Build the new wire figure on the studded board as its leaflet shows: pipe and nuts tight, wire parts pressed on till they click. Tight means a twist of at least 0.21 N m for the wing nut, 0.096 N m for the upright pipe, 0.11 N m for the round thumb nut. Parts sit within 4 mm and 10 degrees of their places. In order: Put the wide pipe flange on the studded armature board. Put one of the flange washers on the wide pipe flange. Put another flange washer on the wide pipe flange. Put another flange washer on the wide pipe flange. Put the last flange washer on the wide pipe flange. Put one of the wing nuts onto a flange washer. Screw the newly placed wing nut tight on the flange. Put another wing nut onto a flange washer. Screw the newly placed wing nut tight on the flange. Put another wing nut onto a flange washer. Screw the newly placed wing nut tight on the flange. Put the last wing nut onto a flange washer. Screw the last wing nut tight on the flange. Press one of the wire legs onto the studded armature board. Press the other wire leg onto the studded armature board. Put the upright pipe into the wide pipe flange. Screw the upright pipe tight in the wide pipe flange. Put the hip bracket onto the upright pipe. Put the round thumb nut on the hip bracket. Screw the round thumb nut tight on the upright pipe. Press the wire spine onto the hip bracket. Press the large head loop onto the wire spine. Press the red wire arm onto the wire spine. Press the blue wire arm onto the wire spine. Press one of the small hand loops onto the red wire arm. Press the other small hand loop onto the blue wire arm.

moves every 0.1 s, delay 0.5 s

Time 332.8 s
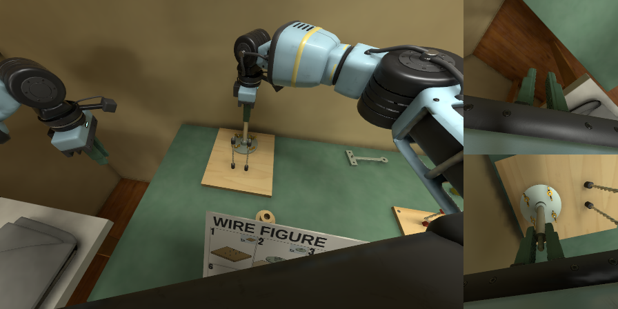C552 R512601367500600500468500405015e566541312 L412598322500600500533500406017e371540257 E490552

R500500500500500500500
hold
hold
hold
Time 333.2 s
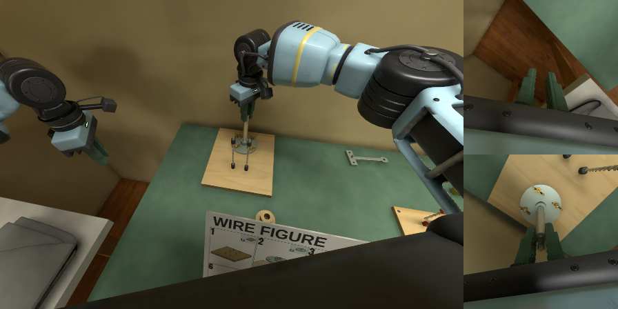C552 R512601367500600500422500437015e566540312 L412598322500600500533500406017e371540257 E490552

R500500501500500500510
R500500501500500500507
hold
hold
R500500499500496500500
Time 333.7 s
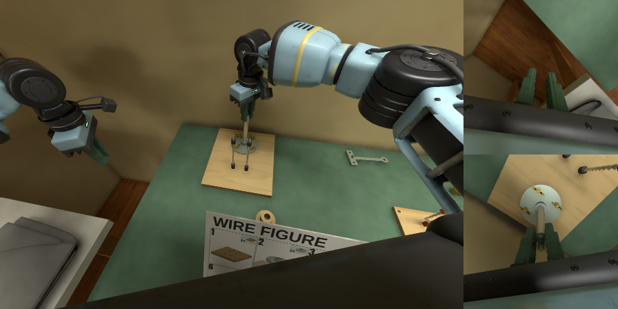C552 R513601367500600500422500438015e566540312 L412598322500600500533500406017e371540257 E490552

R499500500500477500500
R500501501500457500500
R500501500500447500500
R500500500500445500500
